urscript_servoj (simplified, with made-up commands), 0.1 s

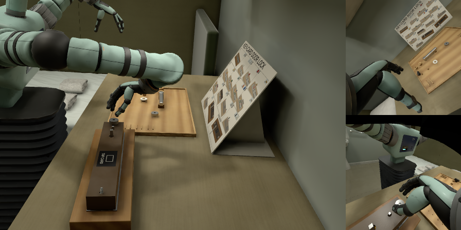R joints 98 77 -93 76 -99 148 39, 427 -361 950, -55 -25 -80, -42 91 0, 34, tips 12 16 104, 20 63 105, 5 63 105. L joints 138 78 -82 139 126 -101 123, 384 131 1084, 0 0 -100, -100 0 0, 81, tips 13 10 103, 18 -89 104, 3 -90 105. Torso joints 168. Base. Camera 474 -1218 1327, 13 90 -41, 99 -12 5
right: servoj([1.7064, 1.3365, -1.6251, 1.3347, -1.7276, 2.5843, 0.6853])
right: rq_move(146)
right: set_thumb([0.012, 0.016, 0.104])
right: set_index([0.020, 0.063, 0.105])
right: set_middle([0.005, 0.063, 0.105])
left: servoj([2.4100, 1.3617, -1.4292, 2.4333, 2.2034, -1.7651, 2.1493])
left: rq_move(0)
left: set_thumb([0.013, 0.010, 0.103])
left: set_index([0.018, -0.089, 0.104])
left: set_middle([0.003, -0.090, 0.105])
set_torso([0.168])
set_base([0.000, 0.000, 0.0000])

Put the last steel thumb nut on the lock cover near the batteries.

right: servoj([1.7350, 1.2883, -1.6137, 1.3068, -1.7217, 2.6092, 0.6991])
right: rq_move(134)
right: set_thumb([0.012, 0.014, 0.104])
right: set_index([0.020, 0.065, 0.105])
right: set_middle([0.005, 0.065, 0.105])
left: servoj([2.4082, 1.3629, -1.4292, 2.4334, 2.2021, -1.7643, 2.1477])
set_base([0.000, 0.000, 0.0004])
